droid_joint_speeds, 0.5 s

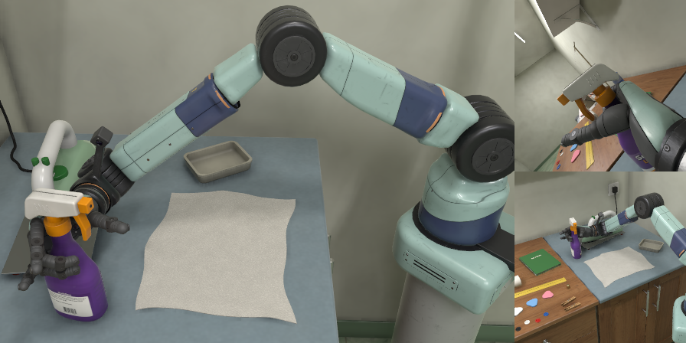R joints -50 63 3 63 -82 -84 131, 242 654 143, -98 21 -5, 19 96 22, 71, tips 53 -18 116, 22 94 128, 5 43 107, -11 40 109, -28 104 102. Camera -288 812 635, 60 -56 -57, -68 -73 0

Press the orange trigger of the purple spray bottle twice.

[0.00, -0.03, 0.00, 0.01, 0.00, 0.00, 0.03, 0.32, 0.000, 0.000, 0.000, 0.000, 0.000, 0.000, 0.000, -0.020, -0.027, 0.004, -0.022, -0.028, 0.000, 0.000, 0.000]
